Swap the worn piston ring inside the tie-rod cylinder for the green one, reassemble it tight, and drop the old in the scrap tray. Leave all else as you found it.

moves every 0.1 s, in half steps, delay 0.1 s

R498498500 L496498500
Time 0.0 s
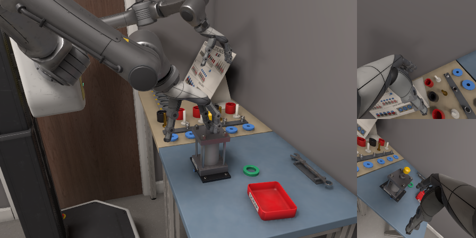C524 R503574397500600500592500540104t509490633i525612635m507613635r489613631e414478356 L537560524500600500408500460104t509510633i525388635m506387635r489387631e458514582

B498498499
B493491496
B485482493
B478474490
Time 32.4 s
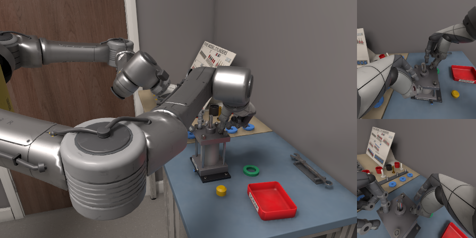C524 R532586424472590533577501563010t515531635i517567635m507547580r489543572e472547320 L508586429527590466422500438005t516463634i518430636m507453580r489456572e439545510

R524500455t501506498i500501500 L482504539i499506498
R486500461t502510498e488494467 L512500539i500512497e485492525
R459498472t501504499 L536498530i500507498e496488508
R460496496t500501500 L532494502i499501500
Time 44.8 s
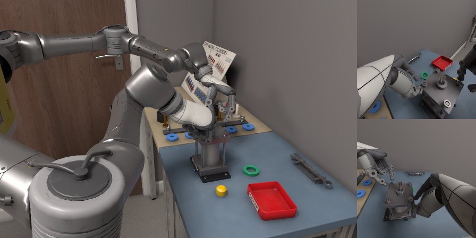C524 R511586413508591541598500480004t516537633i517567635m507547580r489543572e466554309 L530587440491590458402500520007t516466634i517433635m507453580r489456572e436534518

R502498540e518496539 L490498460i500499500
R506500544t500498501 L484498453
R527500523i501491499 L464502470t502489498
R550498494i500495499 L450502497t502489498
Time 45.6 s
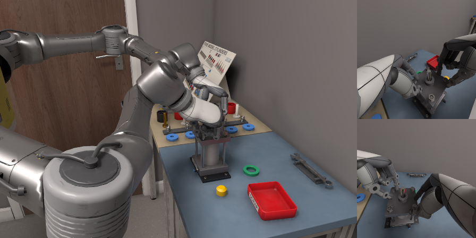C524 R517586415508591541598501481015t514526636i517566635m507547580r489543572e468553313 L523586436491591458402500521007t516464634i518429636m507453580r489456572e434534520

R497498476t502512497 L500498532t500502500
L497496512t500501500i500506499
Rt500502500 Li500502500
R498498498t500497501 Li499500500
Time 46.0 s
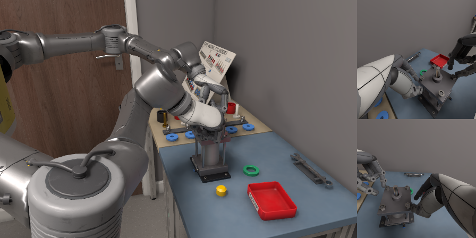C524 R517587411508591541598500481004t517538633i517567635m507547580r489543572e466553309 L524586442491591458402500520007t516466634i517433635m507453580r489456572e432534523

Li500499500
hold
L496498498
R498496500t500499500
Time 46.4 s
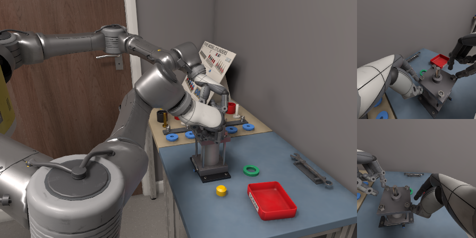C524 R517587410508591541598500481007t516535634i517567635m507547580r489543572e466553308 L524587442491591459402500520007t516467634i517433635m507453580r489456572e432534522

hold
L496498500
hold
hold
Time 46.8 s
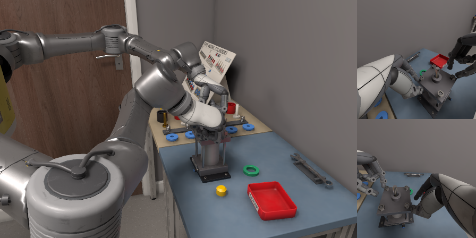C524 R517586410508591541598500481007t516534634i517567635m507547580r489543572e466553308 L524587441491591459402500520007t516467634i517433635m507453580r489456572e432534522

R468498506
R447498513e502504508
R463498524e509504522
R492500534e516502535
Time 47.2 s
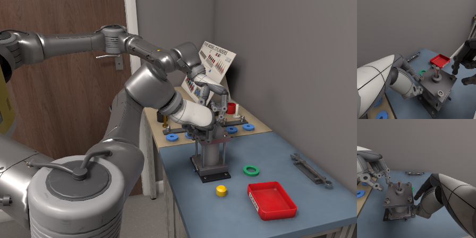C524 R511586412508591541598500480007t516534634i517567635m507547580r489543572e466554308 L524586441491591459402500520007t516467634i517433635m507453580r489456572e432534522

R504500540500500500500
R506498544
R525500527i501493499
R546498500i500494499 Li499499500
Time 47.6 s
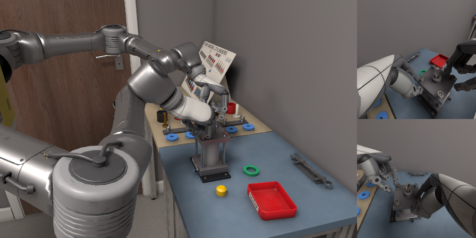C524 R513586419508591541598500480008t516534634i517569635m507547580r489543572e469554316 L524587441491591459402500520007t516467634i517433635m507453580r489456572e433534522

R531498476i500498500
R508500462i499500500
R496498458i500502500
R492500454t501506499
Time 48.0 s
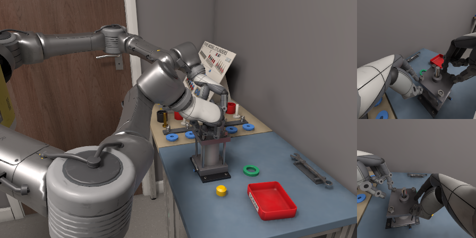C524 R517586416508591541598500481014t514526635i517566635m507547580r489543572e468554314 L524587442491591458402500520008t516467634i517433635m507453581r489456572e432534522

R471498475t502510499e489498475
R450498502t501507499e498502496
R463498524t500501500e509504520
R490500537e516504533
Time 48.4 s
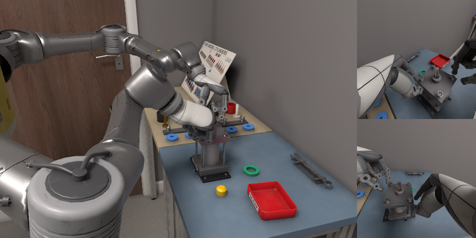C524 R511586412509591542598500480006t516536634i517567635m507547580r489543572e466554308 L524586441491591459402500520008t516467634i517433635m507453581r489456572e432534522

R504498540t500498500
R508498542
R527500523t500499500i501493499
R546498498i500496500
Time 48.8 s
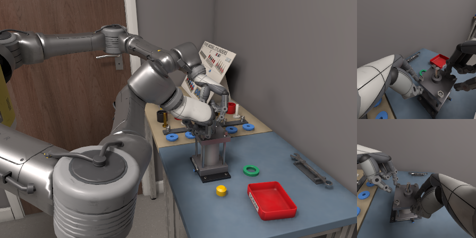C524 R513587419508591541598500480008t516534634i517569635m507547580r489543572e469554316 L524587441491591459402500520008t516467634i517433635m507453581r489456572e433534522

R531496476
R506500464i499500500
R494500460t501504500i500501500
R492500458t502508499
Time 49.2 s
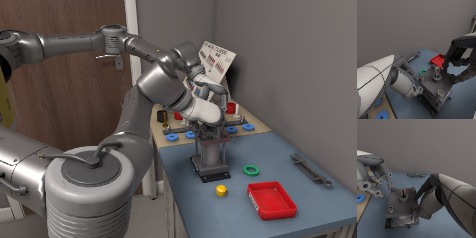C524 R517586415508591541598500481015t514526635i517567635m507547580r489543572e468554313 L524587442491591458402500520008t516467634i517433635m507453581r489456572e432534522

R471498477t502510499e491494480
R448498505t501505499
R463498524t500500499
R490498537t500498500
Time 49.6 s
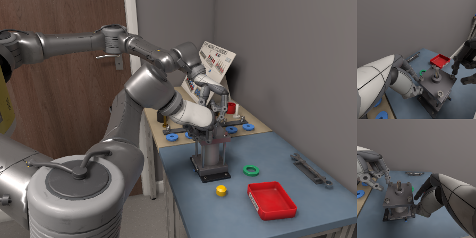C524 R511586412509591542598500480005t516536634i517567636m507547580r489543572e466553308 L524586441491591459402500520008t516467634i517433635m507453581r489456572e432534522

R504498540
R506500542
R527500523i501492498
R546498498i500495499
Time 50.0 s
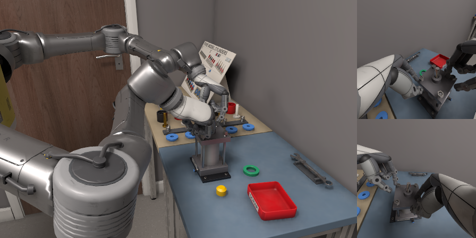C524 R513586419508591541598500480008t516534634i517569636m507547580r489543572e469555316 L524587441491591459402500520008t516467634i517433635m507453581r489456572e433534522

R531498476
R508500464i500501500e488494469
R496500460e486492465
R496500458t502508499
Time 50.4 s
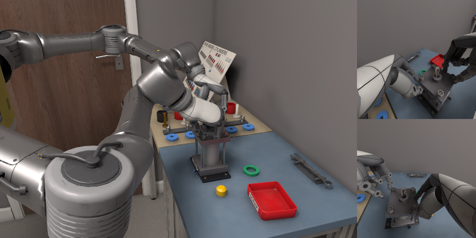C524 R517586415508591541598500481015t514526635i517566635m507547580r489543572e468553313 L524586442491591458402500520008t516467634i517433635m507453581r489456572e432534522

R499498472t502510498
hold
Rt500501500
Rt500498501
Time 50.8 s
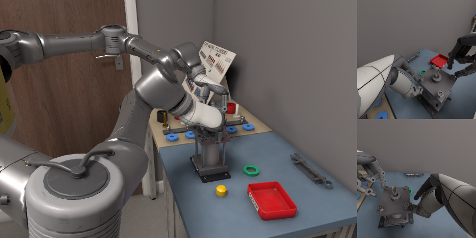C524 R517587410508591541598500480005t516536633i517567635m507547580r489543572e466553308 L524587441491591459402500520008t516467634i517433635m507453581r489456572e432534522

hold
hold
Lt500501500i500497501
Lt498510502i500486503m499499512r500501505
Lt496525502i503471503m498490533r499499525
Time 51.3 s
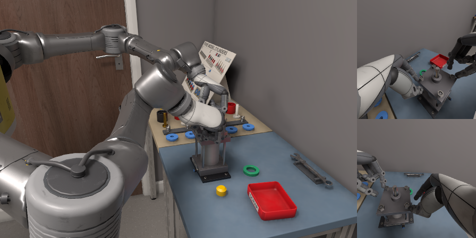C524 R517586410508591541598500480007t516534635i517567635m507547580r489543572e466553308 L524586441491591459402500520009t516467634i517431636m507453581r489456572e432534522

Lt494537500i506465501m498460550r498471553
Lt495531498i506473498m498436542r498442554
Lt497521496i506482496m502445521r500440534
Lm502472504r501460508
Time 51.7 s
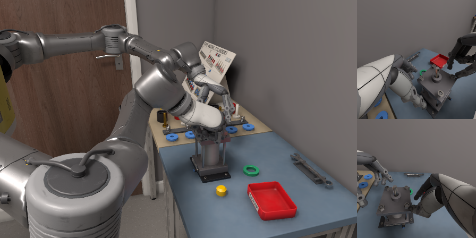C524 R517586410508591541598500480007t516534635i517567635m507547580r489543572e466553308 L524587441491591459402500520087t510504635i522395637m504406635r487419630e432534522

Lm502491499r501482498
Lt500502500r501489498
Rt500499500i500503501m500500501
Rt498490502i500514503m499498510
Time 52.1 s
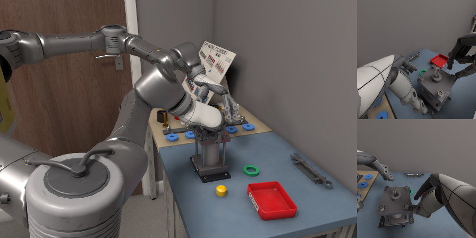C524 R517586410508591541598500480007t516534635i517567635m507547580r489543572e466553308 L524587441491591459402500520104t509510633i525393636m506388635r489389631e432534522

Rt496474502i502526503m498512534
Rt494466500i507536500m498540550
Rt495467497i505525499m499563543
Ri506516498m502554522
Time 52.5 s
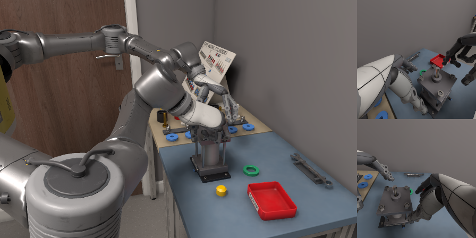C524 R517586410508591541598500480061t511506636i521599638m505568624r489543572e466553308 L524587441491591459402500520104t509510633i525393636m506388635r489387631e432534522

Rt498489498i504510498m502530504
Rm502510499
Ri501504499
R496494496504500500500t500503501i500499500m500497500 L496488496502496500500
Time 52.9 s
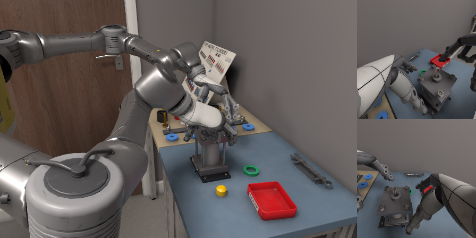C524 R517586410508591541598500480104t509490633i526610636m507611635r489543572e466553308 L524587441491591459402500520104t509510633i525393636m506388635r489387631e432534522

R495486486508498500500t501507501i500495500m500492500 L496470490506492500500
R497482480518498497500t501509501i500491500m500489500 L493462478514488499500
R499486482528498495500t501509500i500490500m500489500 L490468464522480501500
R499494486534496496500t501509500i500490500m500489500 L490478456526474501500e531462448
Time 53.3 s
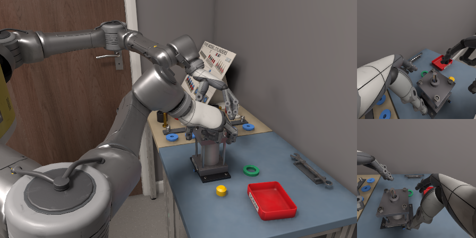C524 R517584408509586550598500481089t510498634i526604636m507603635r489543572e463553303 L523581438494593465401499513104t509510633i525393636m506388635r489387631e433530521

R501496488536494496500t502510500i500490500m500489500 L492488458528474501500
R503496490538496494500t502510500i500489500m500489500 L492500458528474501500
R501498490538496494500t502509500i500489500m500489500 L492514460528472501500
R502498492538496496500t502509500i500489500m500489500e461542472 L492524462528474501500
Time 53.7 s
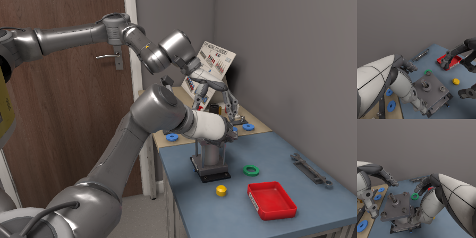C524 R518582406510570571599501485064t512510634i526590636m507589635r489543572e455561294 L522580430499599483400497492104t509510633i525393636m506388635r489387631e440523509

R502498492538496496500t502509500i500489500m500489500e461548480 L492532464526476501500
R502498492536496494500t502510500i500495500m500495500 L493536474520482499500
R502498494538496494500t502509500i500495500m500495500 L495542488
R502498496538496494500t500501500r500500499 L498532500504498500500
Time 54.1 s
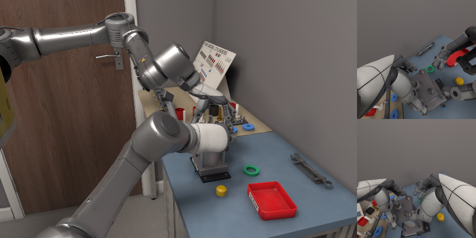C524 R519581405509548587599502489042t514521634i526579636m507578635r489543572e446571289 L521587424500600499403500476104t509510633i525393636m506388635r489387631e446523494

R502500496538496494500t500504499i500494499m500494499r500500498 L496516502
R502498494536496496500t500501500i500498500m500499500r500500499
R502498494536496496500i500499500m500499500
R500500496534496496500t500505500i500498500m500499500
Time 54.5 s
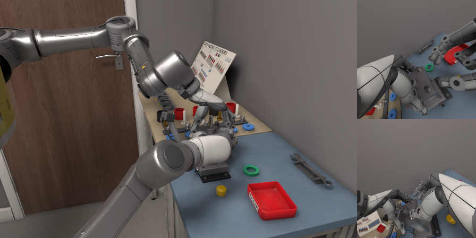C524 R519580404506523597600501493034t514525634i526575635m507574635r489543570e437585289 L521591424500600500403500476104t509510633i525393636m506388635r489387631e447526493

R500500498526498497500t500501500i500501500m500501500r500500501
R500500500516500497500i500501500
Ri500501500 L498498502
Rm500501500
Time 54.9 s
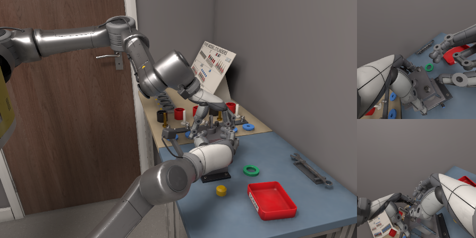C524 R520580403505507600600500495033t515526634i526576635m507575635r489543571e431596294 L521591424500600500403500476104t509510633i525393636m506388635r489387631e447526493

hold
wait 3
R498496504 L496498504
hold
hold
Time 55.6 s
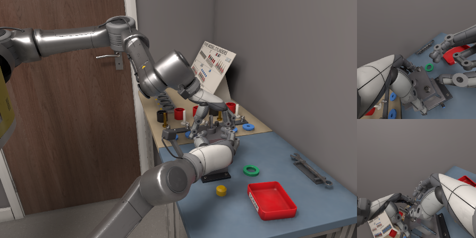C524 R520580403505507600600500495034t514526634i526576635m507576635r489543571e431597294 L521591424500600500403500476104t509510633i525393636m506388635r489387631e447526493

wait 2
Lt501497501i500497499m500502500r500503500
L498498502t501493501i500500499m500505500r500506500
Li500500499m500506500
Li500499499m500506500r500506500
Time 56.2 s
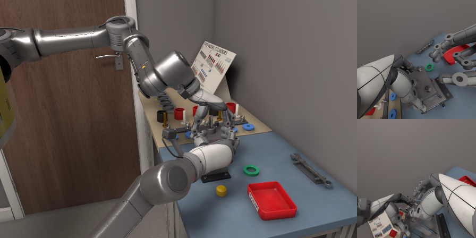C524 R520580403505507600600500495034t514526634i526576635m507576635r489543571e431597294 L521591424500600500403500476096t509505634i524394637m506391635r489391631e447526493

Lt500497499i500493498m500506500r500506500
R496498502 Lt500502500m500505500r500506500
Lm500505500r500506500
Lm500505500r500506500
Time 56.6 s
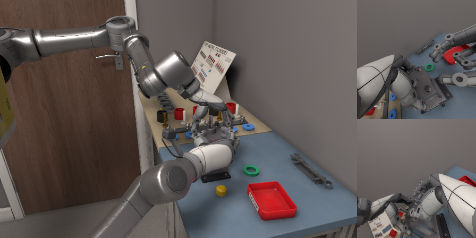C524 R520580403505507600600500495034t514526634i526575635m507576635r489543571e431597294 L521591424500600500403500476094t510504634i524390636m506397635r489398631e447526493

Lm500505501r500501500
Lt500495501i500502500m500502500r500499501
Lt500480502i500510502m500505500
Lt501466501i500517503m500509499
